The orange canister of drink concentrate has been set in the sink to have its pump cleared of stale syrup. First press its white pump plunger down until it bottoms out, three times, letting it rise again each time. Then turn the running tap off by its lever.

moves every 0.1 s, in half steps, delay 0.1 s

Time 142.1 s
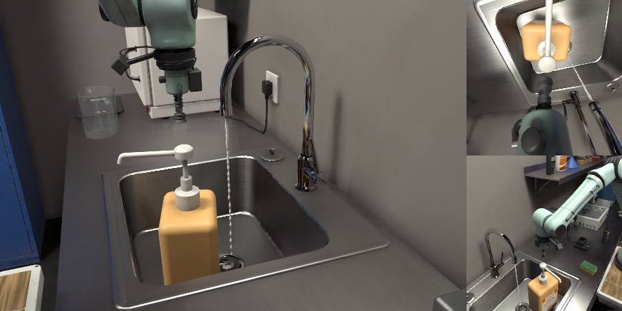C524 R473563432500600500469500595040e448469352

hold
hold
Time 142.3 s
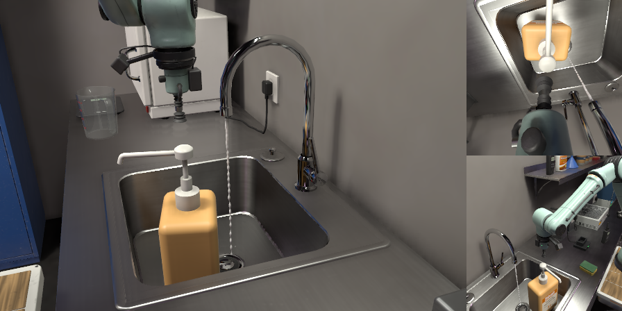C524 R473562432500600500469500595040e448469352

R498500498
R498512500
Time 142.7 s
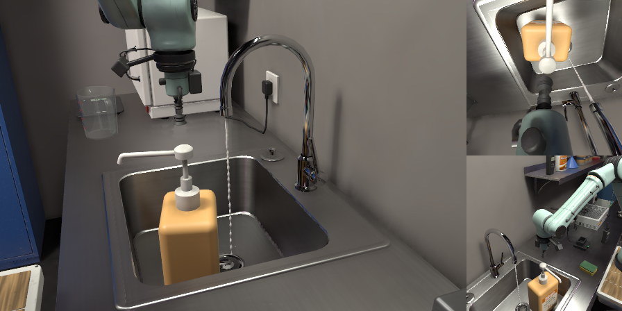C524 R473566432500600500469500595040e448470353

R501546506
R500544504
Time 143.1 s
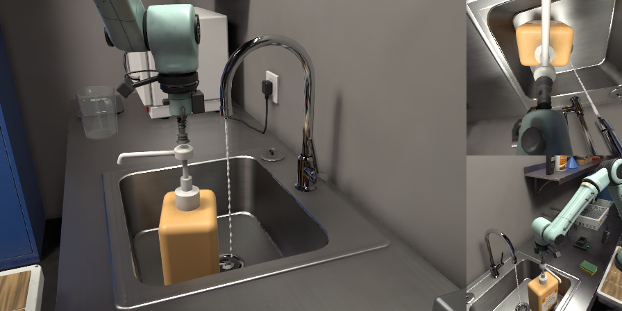C524 R473575433500600500469500595040e451473358

R498540498
R498540500
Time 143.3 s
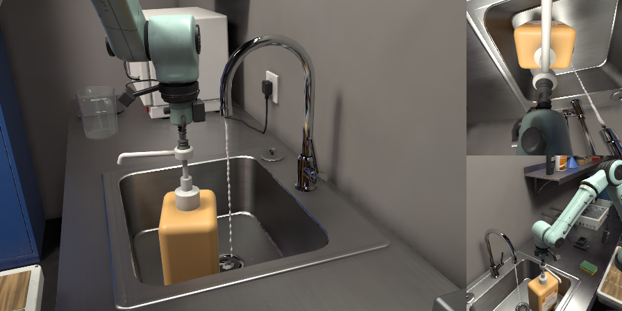C524 R473578433500600500469500595040e452474358

R498542498
R498542498
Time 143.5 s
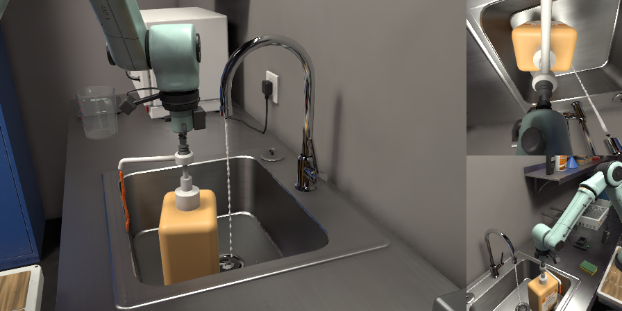C524 R473582433500600501469500595040e453475361

R498540498e516516516
R498534498
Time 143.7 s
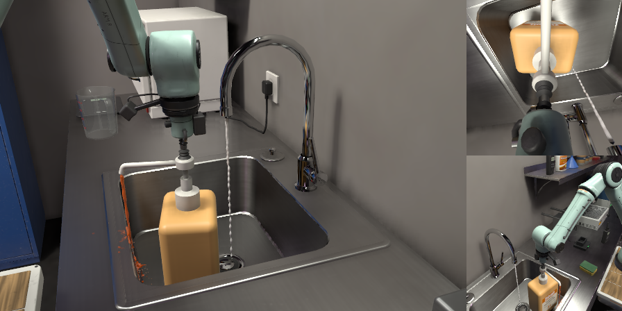C524 R473584433500600501469499595040e453476361

R498530498
R498530498
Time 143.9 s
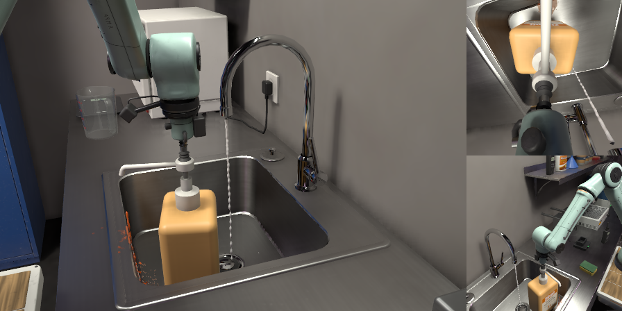C524 R473584433500600501469499595040e454476361

hold
hold
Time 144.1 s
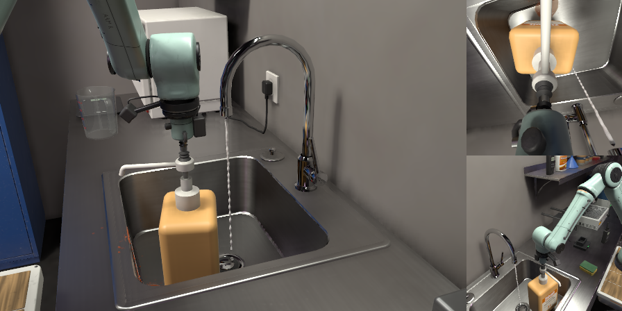C524 R473584433500600501469499595040e454476361

R498504498
R498478498
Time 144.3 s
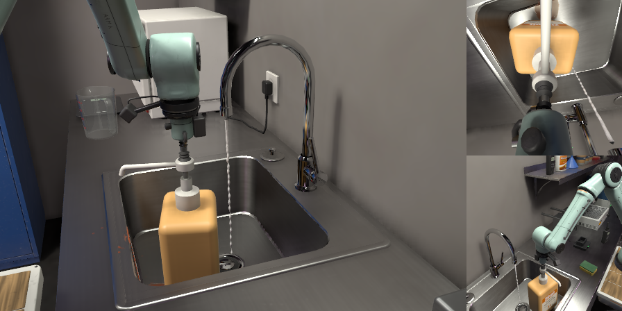C524 R473584433500600501469499595040e454476361

R498466498
R498462498
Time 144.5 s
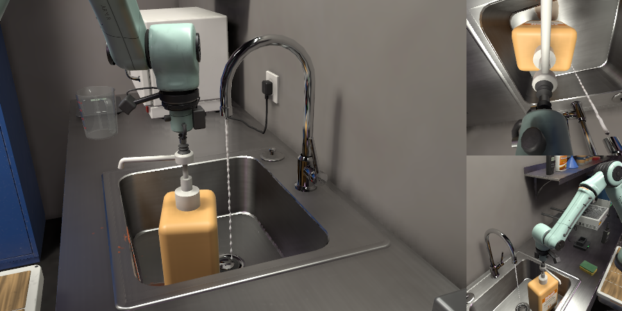C524 R473579433500600500469500595040e452474359

R498470498
R498484500
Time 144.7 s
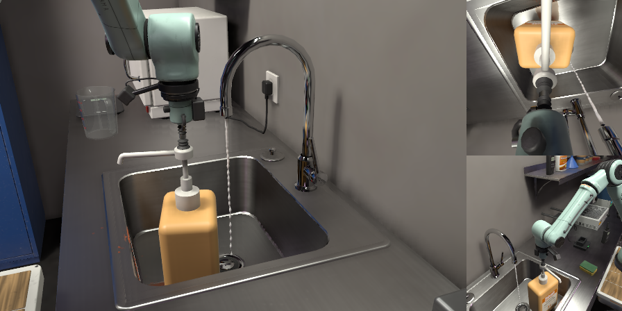C524 R473576433500600500469500595040e451473358

R500508500
R498532498
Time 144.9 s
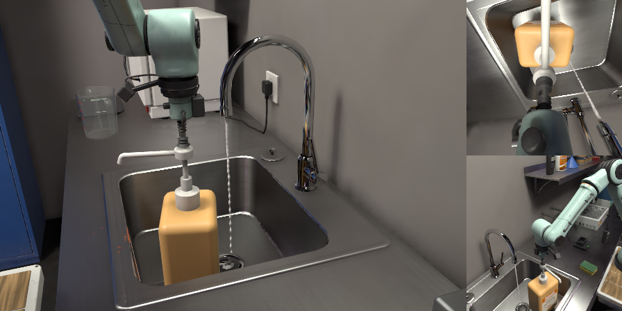C524 R473576433500600500469500595040e452474358

R498542498
R498544498
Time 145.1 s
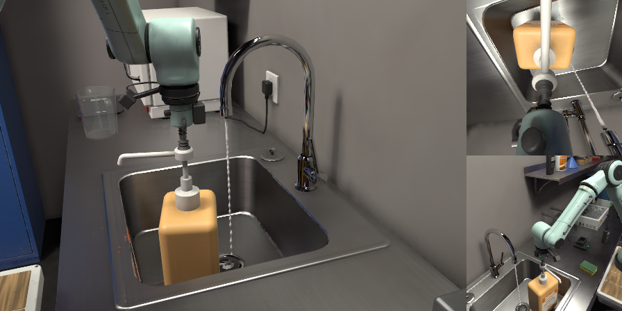C524 R473580433500600500469500595040e452475360

R498544498
R498544498
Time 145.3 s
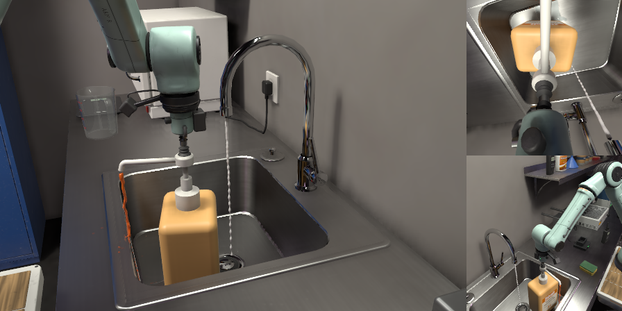C524 R473583433500600501469500595040e453476361

R498538498
R498526496
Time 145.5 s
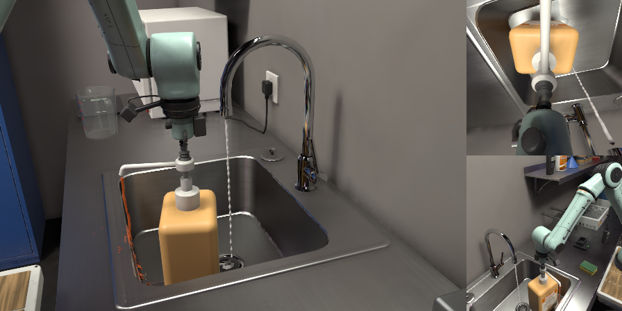C524 R473584433500600501469499595040e453476362

R498504496
R498480496
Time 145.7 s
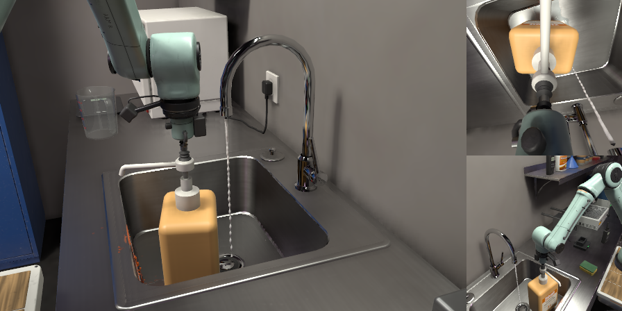C524 R473584433500600501469499595040e453476362

R498466498
R498462498e498490482
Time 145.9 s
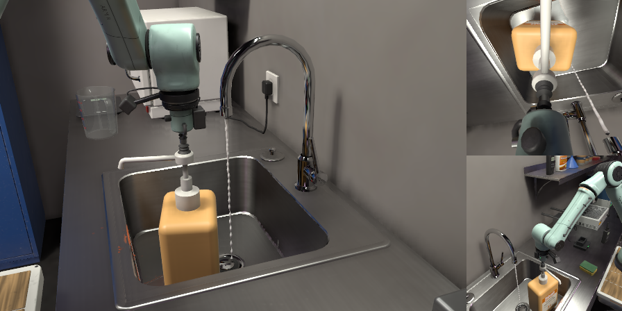C524 R473580433500600500469500595040e452475360

R498470498
R498484498
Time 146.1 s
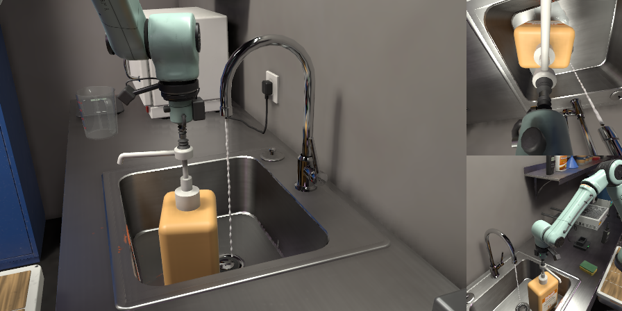C524 R473575433500600500469500595040e452473357

R498508498
R500532498
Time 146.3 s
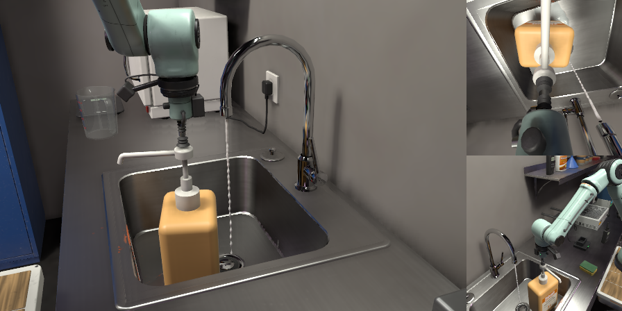C524 R473576433500600500469500595040e452474358

R500544498
R498546498
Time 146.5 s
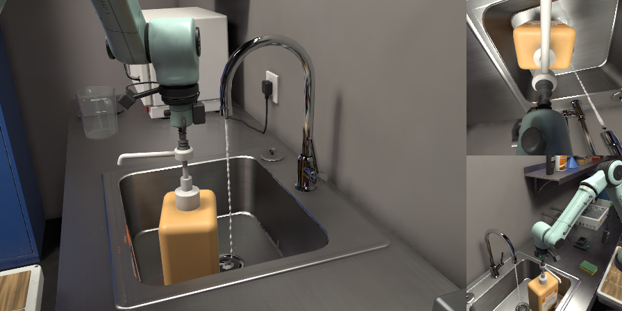C524 R473579433500600500469500595040e452474359

R498544498
R498542498
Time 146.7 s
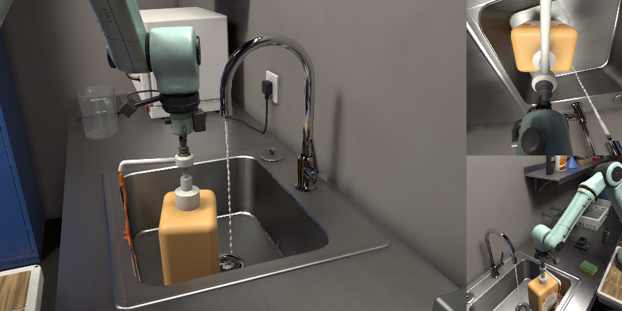C524 R473583433500600501469500595040e453476361

R498536498
R498532496
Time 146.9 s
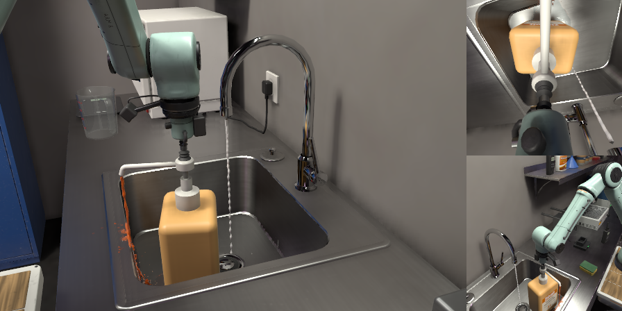C524 R473584433500600501469499595040e453476362

hold
hold
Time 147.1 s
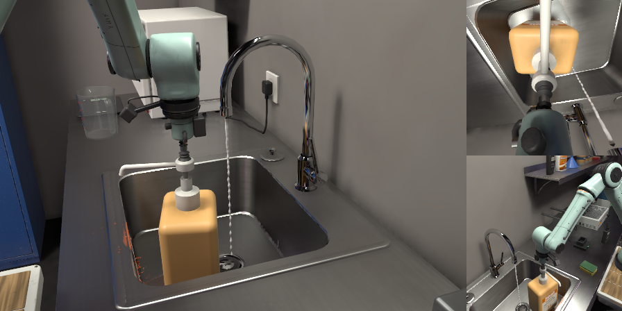C524 R473584433500600501469499595040e453476362

R498526498
R498504498
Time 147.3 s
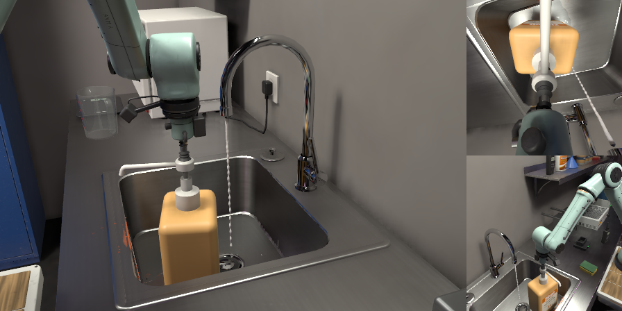C524 R473584433500600501469499595040e453476362

R498478498
R498464498
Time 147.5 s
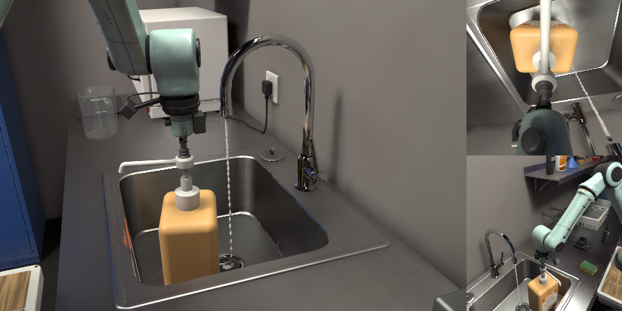C524 R473581433500600501469500595040e453475360

R502456498
R515452504506502499500
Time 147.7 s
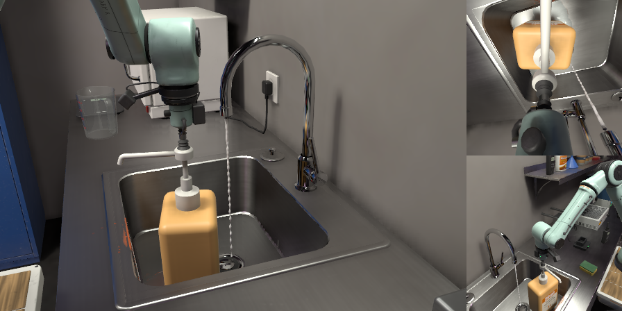C524 R473577433500600500469500595040e452474359

R534452512512504500500
R563472522522508499500
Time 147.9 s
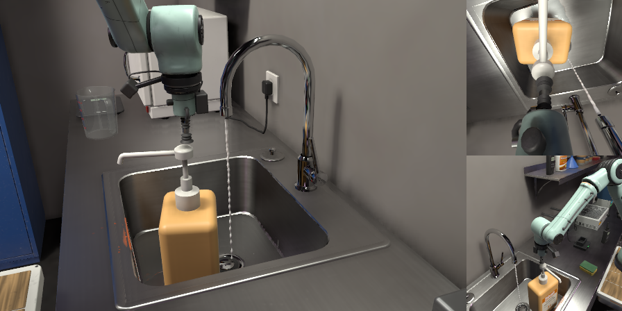C524 R476572434500600503470497595040e451473357

R589498533530510498500e543516493
R595516536532510500500e556526497
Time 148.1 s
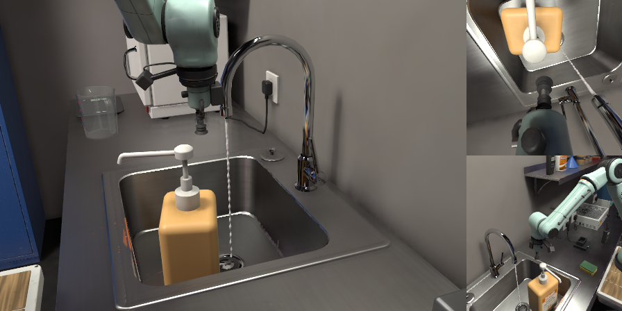C524 R484570438500599513474488596040e453473355

R595524534532510500500e557532503
R595530534534510498500e559536505
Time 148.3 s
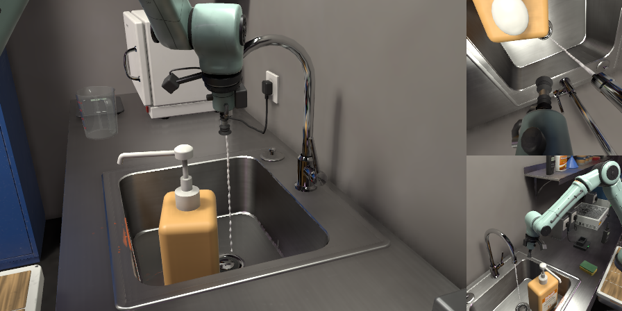C524 R498574443501596528478473594040e463478356

R593536535534510498500e563542504
R589540535534510498500e565550504
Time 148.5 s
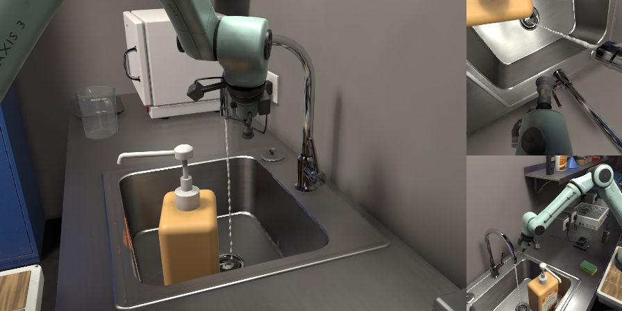C524 R508578447503592540482462590040e470483356

R587542533532510498500
R576540531528510499500
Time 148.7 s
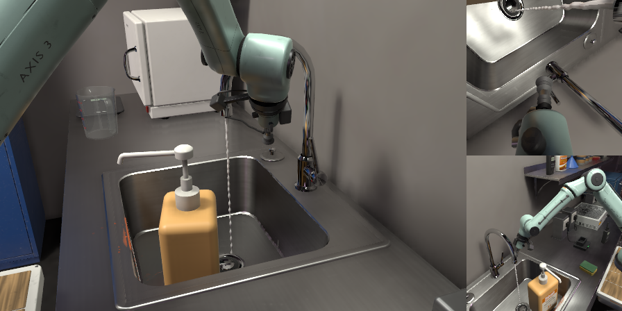C524 R518583451505586550485451586040e477489357

R562536529522508499500
R543528521512504499500
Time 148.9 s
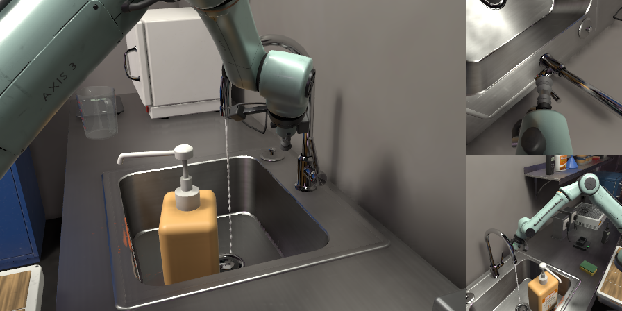C524 R524586454506583556487445583040e480492357

R526520515
R513508506
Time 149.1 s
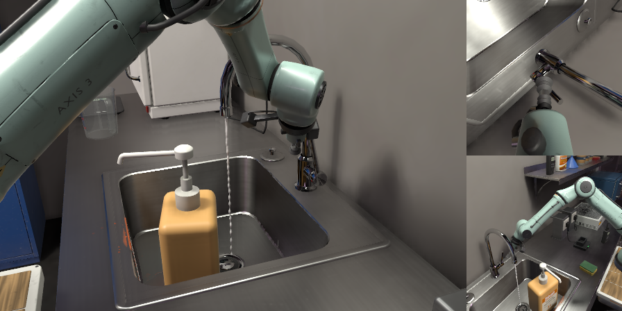C524 R529590457507581558488443581040e485498359

hold
R498498498
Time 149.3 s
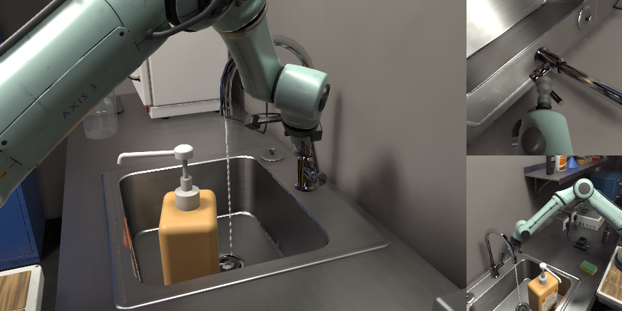C524 R530590457507581558488443581040e486499359

hold
hold
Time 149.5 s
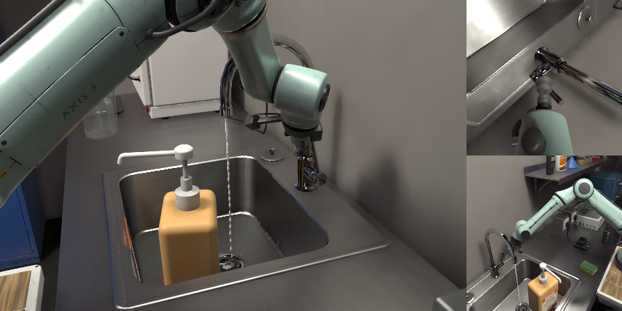C524 R530590457507581558488443581040e486499359

hold
R498496500
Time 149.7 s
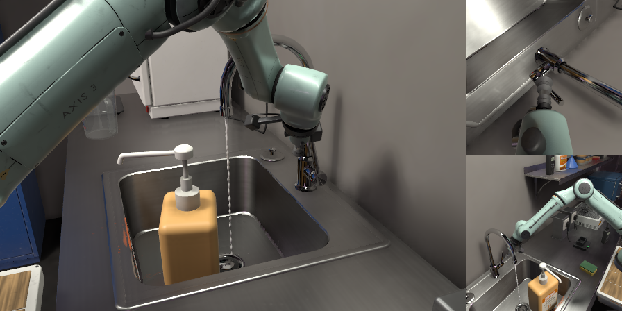C524 R530590457507581558488443581040e486499359

hold
R496498500
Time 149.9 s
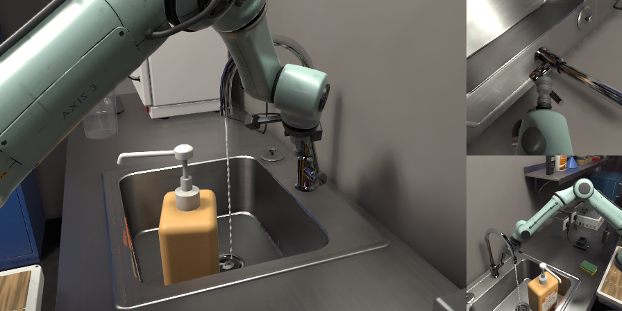C524 R530590457507581558488443581040e486499359

hold
hold
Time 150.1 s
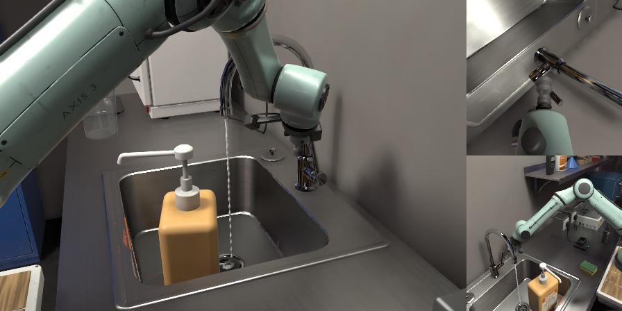C524 R530590457507581558488443581040e486499359

hold
hold
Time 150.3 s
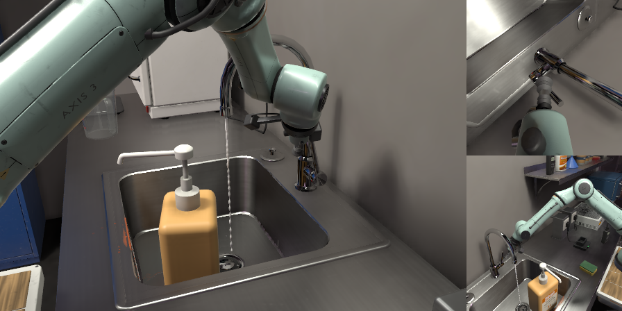C524 R530590457507581558488443581040e485499360

hold
hold
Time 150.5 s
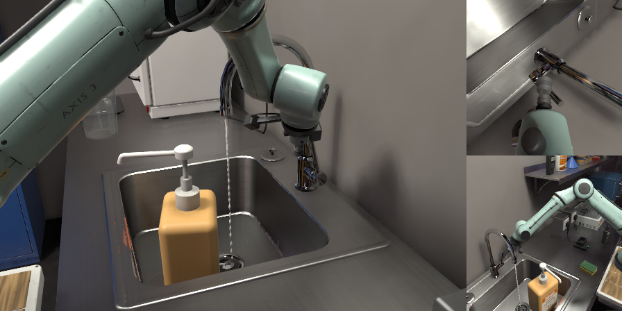C524 R530590457507581558488443581040e485499360

hold
hold
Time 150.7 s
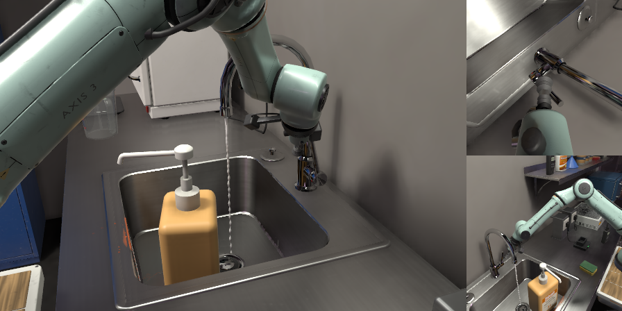C524 R530590457507581558488443581040e485499360

hold
hold
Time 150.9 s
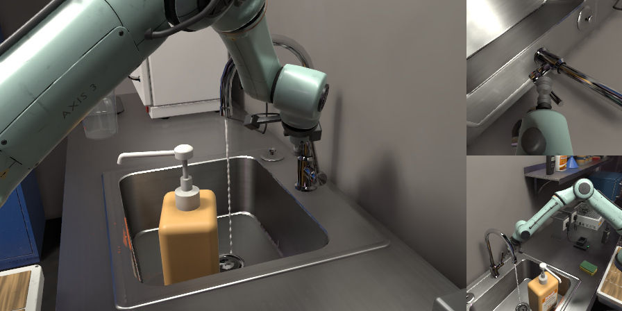C524 R530590457507581558488443581040e485499360

hold
hold
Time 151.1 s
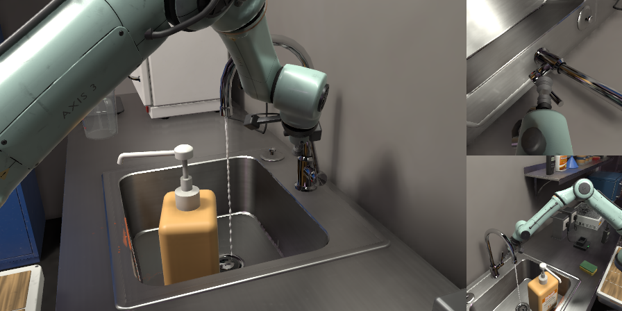C524 R530590457507581558488443581040e485499360

R506496501
R513494504
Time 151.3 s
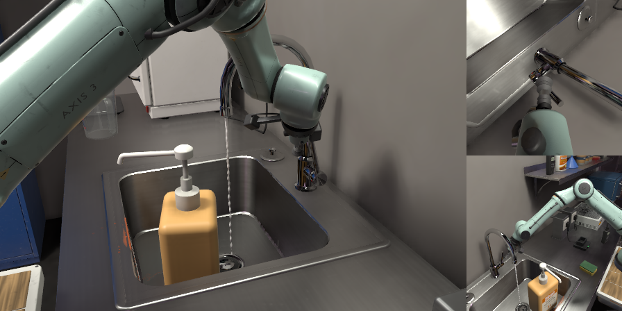C524 R530590457507581558488443581040e486499360

R517494504
R521494505
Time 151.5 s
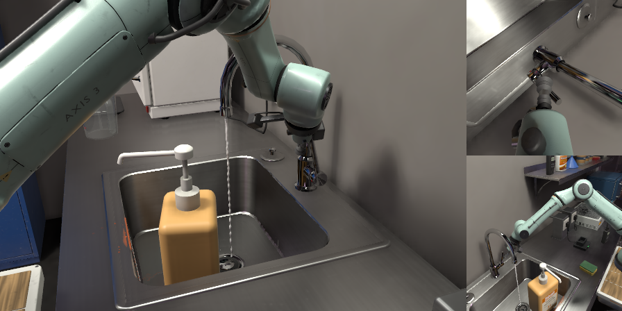C524 R532590458507581558488443581040e486500360

R523496505
R523496505
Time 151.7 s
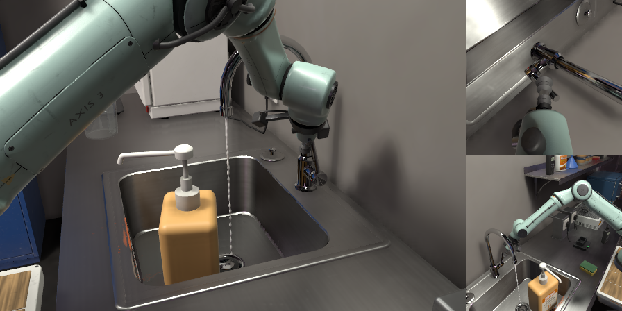C524 R534590459507581558488443581040e487502360

R525496507
R523498507
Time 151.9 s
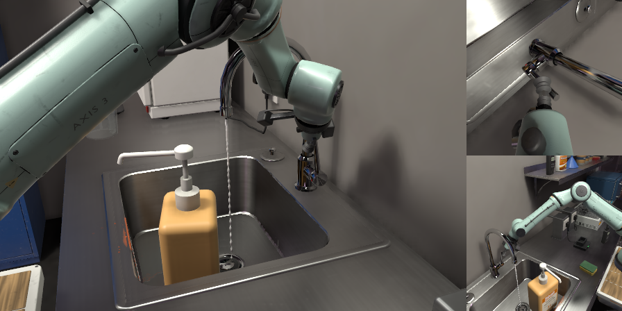C524 R537589459507581558488443581040e489503360

R521498505
R517496504
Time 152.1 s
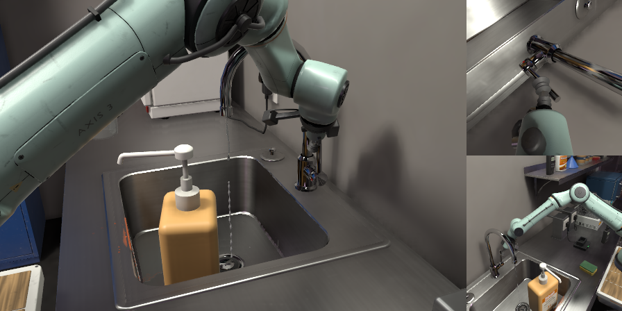C524 R539589460507581558488443581040e490505361

R512498502
R512496502
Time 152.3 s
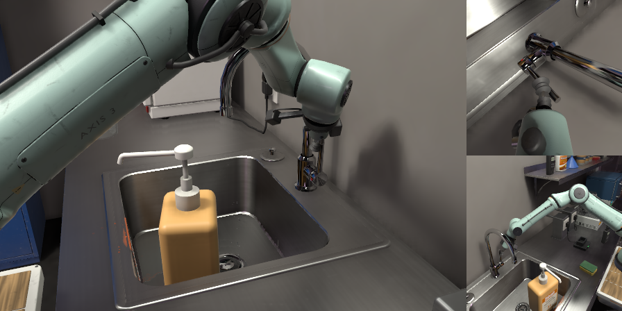C524 R540590461506581558488443581040e491507361

hold
R512494500
